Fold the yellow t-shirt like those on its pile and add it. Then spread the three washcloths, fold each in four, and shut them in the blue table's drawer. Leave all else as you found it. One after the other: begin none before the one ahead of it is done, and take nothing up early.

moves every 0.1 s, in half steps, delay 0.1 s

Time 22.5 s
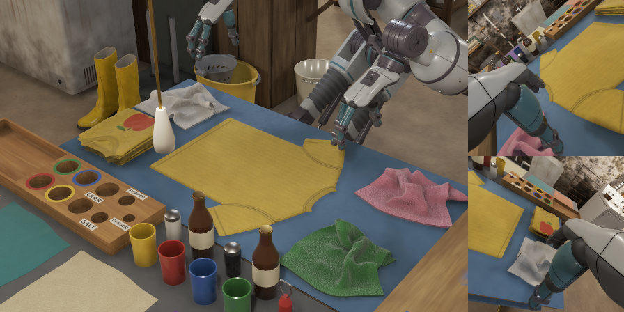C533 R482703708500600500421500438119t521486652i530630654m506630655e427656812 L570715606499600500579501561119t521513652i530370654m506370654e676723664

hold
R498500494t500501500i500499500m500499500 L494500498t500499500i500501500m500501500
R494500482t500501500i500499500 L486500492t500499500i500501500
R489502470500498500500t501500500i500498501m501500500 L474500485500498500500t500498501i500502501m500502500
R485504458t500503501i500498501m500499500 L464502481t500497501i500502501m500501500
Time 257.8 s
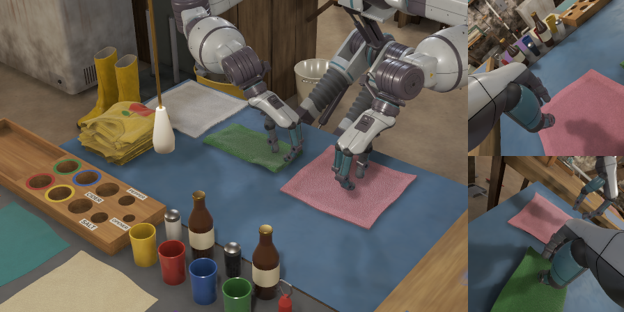C533 R526742626502600498576498435028t521534653i529582654m506582654e462690747 L563726572501600501575498566028t522466654i530418655m506418654e677668652

R500508500
R500508500
R500508500
hold
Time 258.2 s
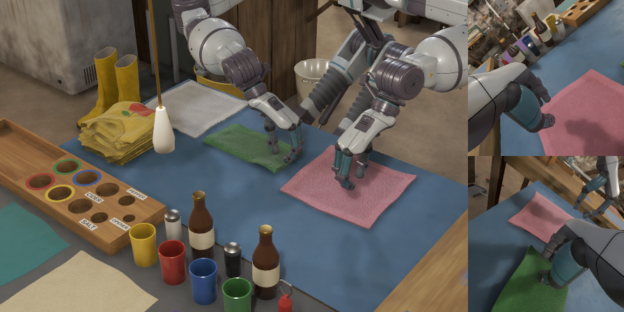C533 R526743626501600498576498435028t521534653i530582655m506582654e462690747 L563726572501600501575498566028t522466654i530418655m506418654e677668652

R500506500
Rt501500500i501500501
hold
R500508500t500502500i500498500m500498500
Rt501507499i500496499
R498506502t501516496i500491497m500496499
Rt502524493i500486496m500493498
R496508502t502524492i499485495m500492497
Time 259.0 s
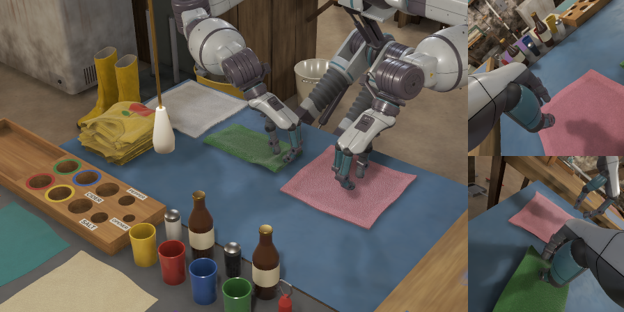C533 R526744627501600498576498435009t522547650i530574653m506578653e462690747 L563726572501600501575498566028t522466654i530418655m506418654e677668652

hold
R498506504i499489497m500494499
R496506504t502514495m500495499
Rt502515495i500488496m500495499
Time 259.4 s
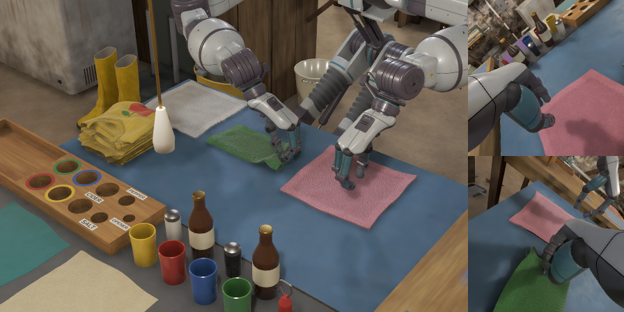C533 R526744627502600498576497435003t522550650i529573653m506575652e462691747 L563726572501600501575499566028t522466654i530418655m506418654e677668652

R496508502t502516494i500487495m500494498
R496508504t502516494
R496508504t502516494i500486495
R494508504
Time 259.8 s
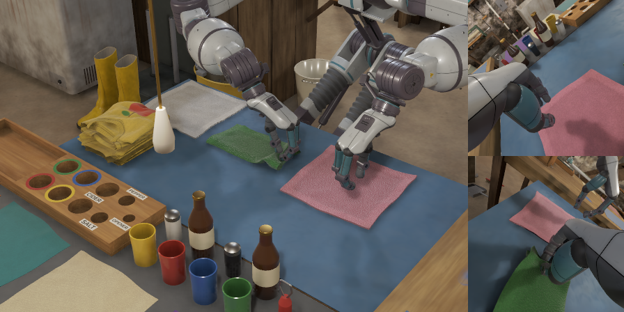C533 R525744627502600498576497435002t522550650i529573653m506573653e461691748 L563726572501600501575499566028t522466654i530418655m506418654e677668652

Rt502517494m501494498
hold
Ri500485495
hold
Rt502517493m500493498
hold
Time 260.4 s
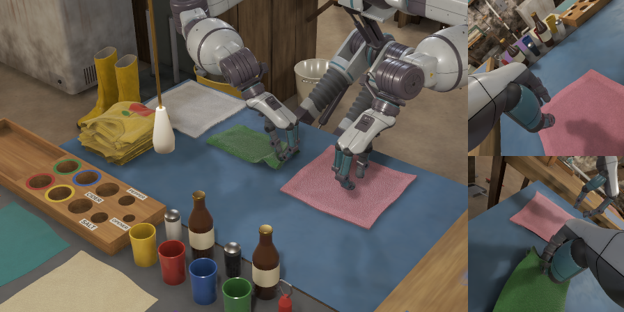C533 R525743628502600498576497435002t522550651i530573654m506573653e461691748 L563726572501600501575499566028t522466654i530418655m506418654e677668652

Ri500484495
Rt502518493
Rm500493497
Rt502519493i499484494
R496502504500500498500
R494486506498500496500t502520492m501493497
R490470508496500494500e482490518
R488458510494500492500i499483494e478482520
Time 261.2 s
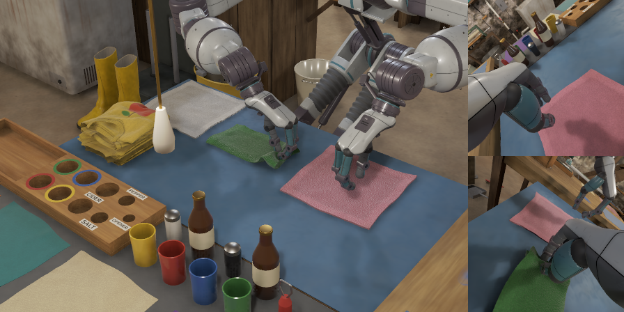C533 R525742628503600497575496435001t522550651i530572654m506572653e460691749 L563726572501600501575498566028t522466654i530418655m506418654e677668652

R482456516492500490500e471490529
R478458520490500490500m500493497e469502535
R474464521490500490500i500483493m500492497e467502539
R473468523490500490500e467496539
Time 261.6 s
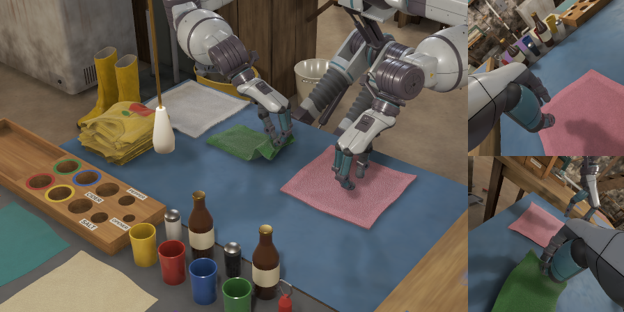C533 R521732631511599490575486435001t522550651i529572655m506572653e452689757 L563726572501600501575499566028t522466654i530418655m506418654e677668652

R473472523492500490500e471500535
R476478521494500492500e477508532
R484488514496500494500t502521492e486512522
R492494506e494506510
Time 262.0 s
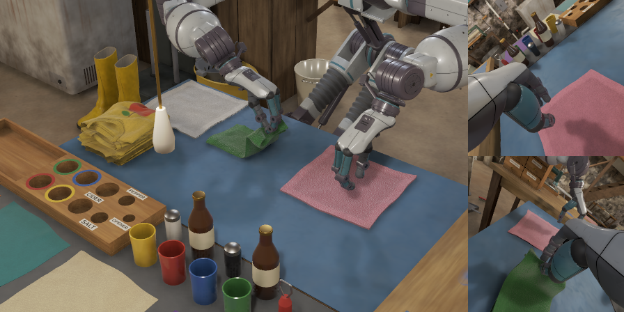C533 R515727636517597485573477436001t522550651i529572655m506571654e447690764 L563726572501600501575499566028t522466654i530418655m506418654e677668652

Re500502502
Ri500482493
R500502500
hold
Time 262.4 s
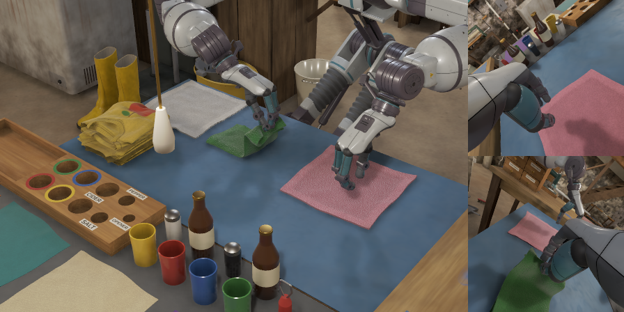C533 R515726636518597485573476436001t523551651i530572655m506572654e447690764 L563726572501600501575498566028t522466654i530418655m506418654e677668652

hold
hold
R500502500
hold
hold
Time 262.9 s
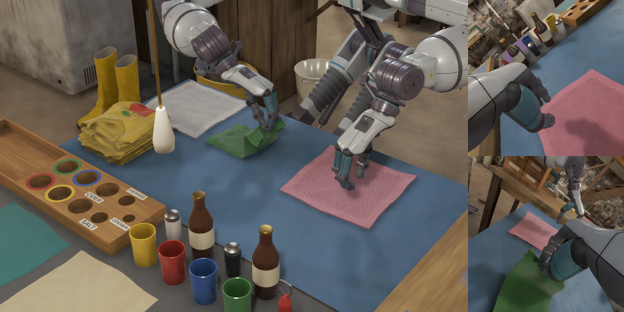C533 R515726636518597485573477436001t523551651i531572655m506572654e447690764 L563726572501600501575498566028t522466654i530418655m506418654e677668652

hold
R492494508498500496500
R482490516494500494500
R469490525492500492500
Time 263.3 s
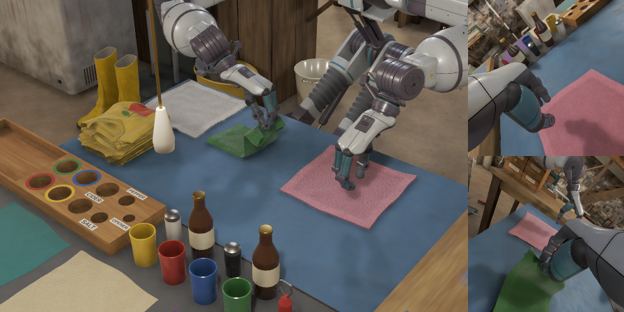C533 R513726638520596483573474437001t523551651i531572655m506572654e445692767 L563726572501600501575498566028t522466654i530418655m506418654e677668652

R465492531490500490500e475528547
R461498535490500488500e475534553
R459504537488498488500e479544556
R459514535488498488500m500492497e483550556
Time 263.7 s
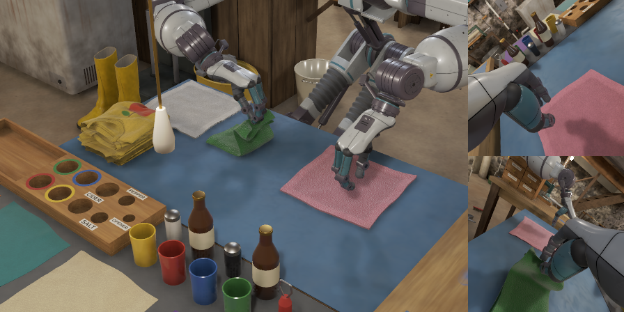C533 R505724644528593476570463439001t523551651i531572655m506572654e440699778 L563726572501600501575499566028t522466654i530418655m506418654e677668652

R459524533490500488500
R463532531490500488500
R467536529490500488500
R475544523490500488500
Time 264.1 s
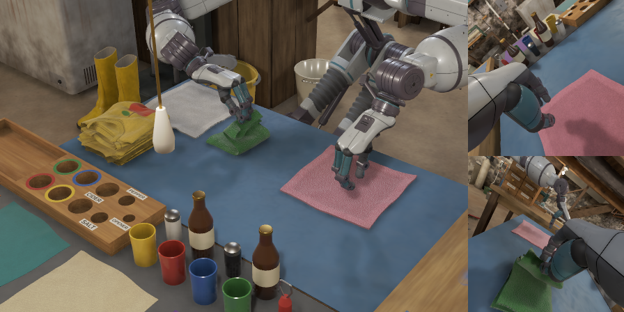C533 R498730651536588469566452442000t523551651i531572655m505571654e438712789 L563726572501600501575499566028t522466654i530418655m506418654e677668652

R482544518490500488500
R488538510492500490500
R490530506494500492500m501492496e510534516
R496518502
